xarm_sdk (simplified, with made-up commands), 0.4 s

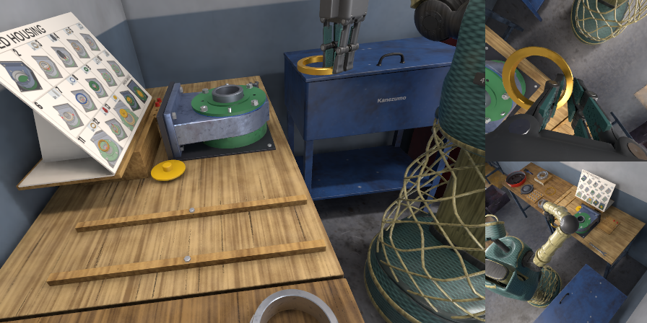R 521 -147 1074, 1 0 -100, -9 100 0, 18. Base. Camera 981 353 1266, -32 -77 -55, -89 44 -9
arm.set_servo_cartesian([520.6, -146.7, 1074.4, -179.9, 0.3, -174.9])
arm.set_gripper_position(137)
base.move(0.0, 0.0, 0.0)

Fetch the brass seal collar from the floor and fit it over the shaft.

arm.set_servo_cartesian([521.1, -147.2, 1075.2, -179.5, 0.3, -174.9])
arm.set_gripper_position(0)
base.move(104.0, -10.3, -11.9)
